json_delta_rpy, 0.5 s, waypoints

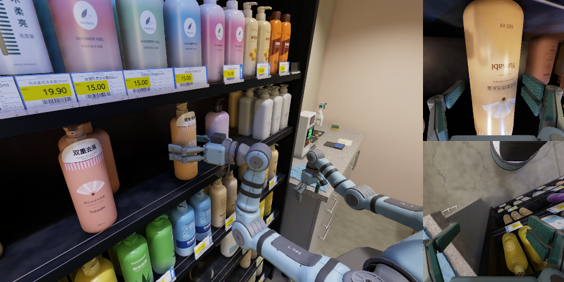R 552 -212 927, 0 0 -100, 0 100 0, 120. L 490 441 1357, 70 71 0, -71 70 0, 107. Camera -61 560 1598, 86 -34 -39, -37 -93 -1

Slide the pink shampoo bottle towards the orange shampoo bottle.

{"right": {"position": {"x": 0.5, "y": -0.1, "z": 1.0}}, "left": {"position": {"x": -53.5, "y": -29.9, "z": 2.7}, "rotation": {"roll": 0.1, "pitch": -0.3, "yaw": -0.4}}}
